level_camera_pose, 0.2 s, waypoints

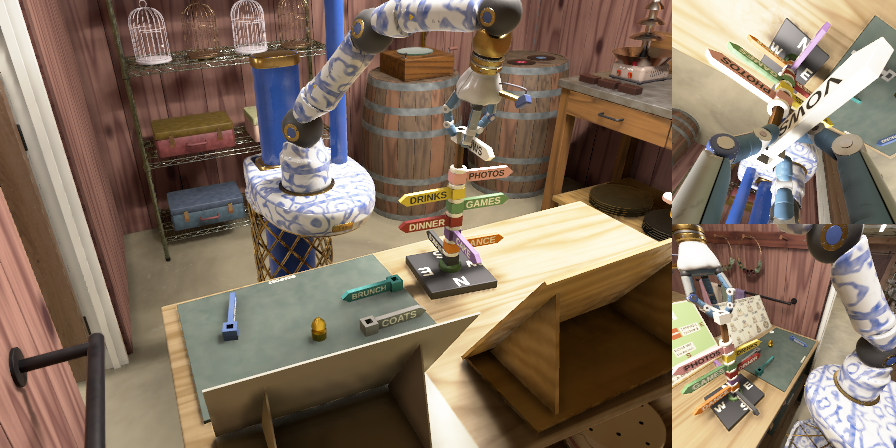R 258 362 1022, -9 97 24, -94 0 -35, 25, tips 0 -13 148, 14 11 148, -26 15 147. Base. Camera 731, -2 48 88, 100 4 0
R564590506491597524406500465025t500500500i500500500m500500500 B500500500

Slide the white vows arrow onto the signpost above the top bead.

R564594506491597524406500465010t500513493i495491496m506492497
